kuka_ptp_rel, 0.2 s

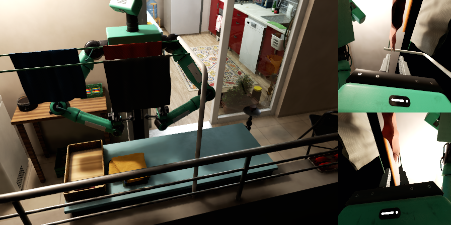R joints 30 41 -83 104 -136 -107 22, 389 -177 1214, 12 -1 99, -99 0 12, 25. L joints 35 30 -89 99 -137 -105 16, 393 98 1210, 11 0 99, 99 -1 -11, 25. Torso joints 856. Base. Camera 1640 -189 2013, -79 21 -58, 25 97 1

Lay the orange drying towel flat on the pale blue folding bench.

R: PTP_REL {A1 0.02, A2 0.08, A3 0.03, A4 0.38, A5 -0.03, A6 0.23, A7 -0.19}
L: PTP_REL {A1 -0.05, A2 0.10, A3 0.03, A4 0.59, A5 0.16, A6 0.41, A7 -0.26}
